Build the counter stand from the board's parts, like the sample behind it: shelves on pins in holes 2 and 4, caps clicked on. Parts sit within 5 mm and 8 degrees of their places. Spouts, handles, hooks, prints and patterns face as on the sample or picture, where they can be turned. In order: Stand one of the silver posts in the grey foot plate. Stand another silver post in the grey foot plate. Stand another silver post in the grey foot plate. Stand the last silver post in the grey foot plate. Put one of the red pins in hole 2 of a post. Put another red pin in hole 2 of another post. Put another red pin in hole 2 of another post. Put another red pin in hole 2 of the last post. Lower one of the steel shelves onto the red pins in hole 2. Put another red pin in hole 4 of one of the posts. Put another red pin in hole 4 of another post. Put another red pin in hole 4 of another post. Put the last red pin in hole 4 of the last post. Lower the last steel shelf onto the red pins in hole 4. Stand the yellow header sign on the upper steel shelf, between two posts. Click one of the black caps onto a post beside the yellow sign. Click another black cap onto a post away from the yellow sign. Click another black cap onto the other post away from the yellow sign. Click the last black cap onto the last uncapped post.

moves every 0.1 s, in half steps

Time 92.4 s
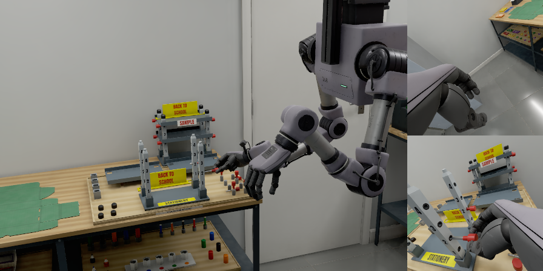C518 R504689715420556479475500597010t515535625i522562625m505557626r488543556l472540551e625646716 L532638546500600500596500527037t515479624i523427625m505427625r487426622l466426609e611644572

R487502496
R489500498
R493500499
hold
hold
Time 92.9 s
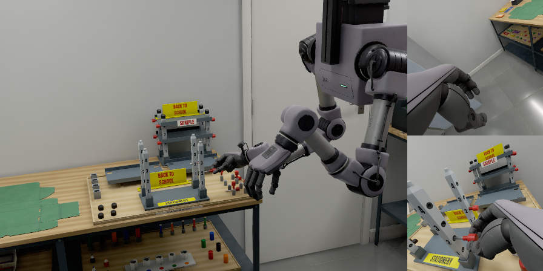C518 R502690714419555479475500597010t515535625i522562625m505557626r488543556l472540551e623646715 L532638546500600500596500527037t515479624i523427625m505427625r487426622l466426609e611644572

R500500500
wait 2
R496500499
R491500497
R486498495500500497500
R481498494
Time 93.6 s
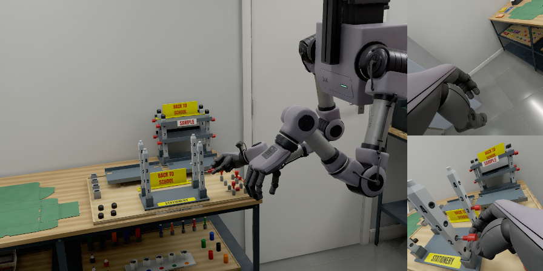C518 R499689713420556479475501597010t515535625i522562625m505557626r488543556l472540551e622647714 L532638546500600500596500527037t515479624i523427625m505427625r487426622l466426609e611644572

R480500495
R483500495
R487500496
R491500497t502511497i499494498m500495498
R496500499t501504499i500498499m500498499
